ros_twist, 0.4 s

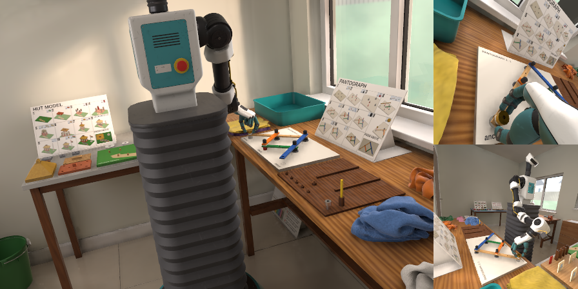R 427 -396 60, 0 0 -100, -49 -87 0, 29, tips 15 25 124, 24 68 125, 6 69 126, -10 42 57, -22 41 51. Base. Camera -1266 114 634, 92 -18 -34, -24 -96 -12

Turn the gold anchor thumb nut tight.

twist: {linear: {x: 0.000, y: -0.002, z: -0.001}, angular: {x: 0.01, y: 0.00, z: 1.68}}
gripper: {position: 0.029}
thumb: {thumb_x: 0.000, thumb_y: 0.000, thumb_z: 0.000}
index: {index_x: 0.000, index_y: 0.000, index_z: 0.000}
middle: {middle_x: 0.000, middle_y: 0.000, middle_z: 0.000}
ring: {ring_x: 0.003, ring_y: -0.006, ring_z: 0.010}
little: {little_x: 0.001, little_y: -0.002, little_z: 0.011}
cmd_vel: {linear: {x: 0.000, y: 0.000}, angular: {z: 0.000}}
